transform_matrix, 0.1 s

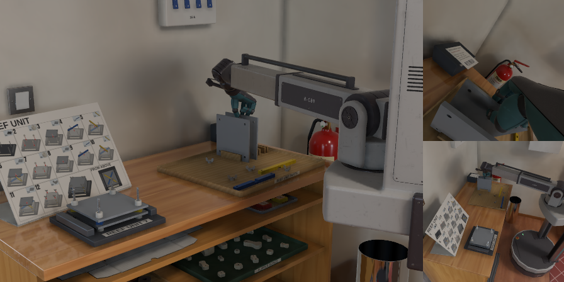R 637 -504 146, 0 0 -100, -30 -96 0, 0, tips 16 42 121, 24 57 122, 7 57 123, -8 29 71, -16 29 62. Base. Camera -214 1448 627, 43 -86 -25, -90 -45 -1
matrix: 0.955 -0.295 0.000 0.637 -0.295 -0.955 0.001 -0.504 -0.001 -0.001 -1.000 0.146; gripper: 0.000; thumb: 0.016 0.042 0.121; index: 0.024 0.057 0.122; middle: 0.007 0.057 0.123; ring: -0.008 0.029 0.071; little: -0.016 0.029 0.062
base: 0.000 0.000 0.000

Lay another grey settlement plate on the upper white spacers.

matrix: 0.955 -0.296 0.000 0.636 -0.296 -0.955 0.002 -0.505 0.000 -0.002 -1.000 0.169; thumb: 0.022 0.080 0.092; index: 0.020 0.037 0.113; middle: 0.004 0.032 0.107; ring: -0.009 0.029 0.069; little: -0.015 0.030 0.064
